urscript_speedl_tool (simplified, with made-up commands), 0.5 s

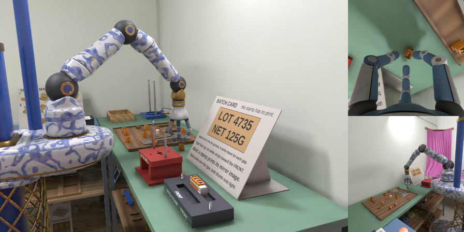R 15 357 1345, 0 100 -1, 83 0 56, 34, tips 0 -25 147, 22 13 146, -21 13 146. Base. Camera 422, -1 18 98, 100 3 0

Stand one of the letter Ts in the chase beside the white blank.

speedl(in_tool([-0.002, 0.002, 0.059, -0.01, 0.02, -0.01]), a=5)
rq_move(192)
set_thumb([0.000, 0.000, 0.000])
set_index([0.000, 0.000, 0.000])
set_middle([0.000, 0.000, 0.000])
set_base([0.000, 0.000, 0.000])
